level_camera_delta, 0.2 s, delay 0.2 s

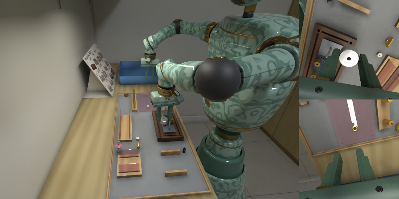R 11 431 1046, 0 100 0, -99 0 -10, 27. L 72 435 610, 0 100 0, -97 0 -26, 35. Base. Camera 570, 1 49 87, 100 -3 0

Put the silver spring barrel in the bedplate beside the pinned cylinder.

R500500500 L532513543500498500489 B500500500
